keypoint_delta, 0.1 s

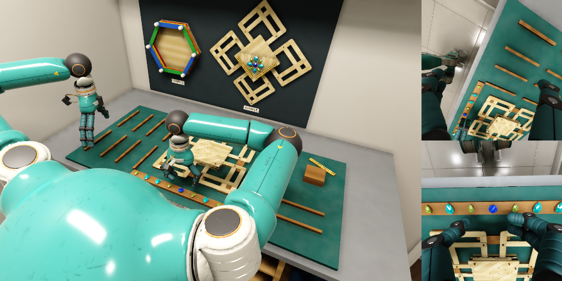R -83 639 617, 1 100 -1, -92 1 40, 61, tips 0 -46 145, 12 32 133, -12 33 134. L -385 524 743, 0 100 1, 3 -1 100, 126, tips 0 88 138, 12 -86 139, -12 -87 139. Base. Camera 1507, 1 60 80, 100 -2 0

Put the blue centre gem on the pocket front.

R497516492483500502514500493t500509490i500490498m500490497 L500500500t500500500i500500500m500500500 B500500500
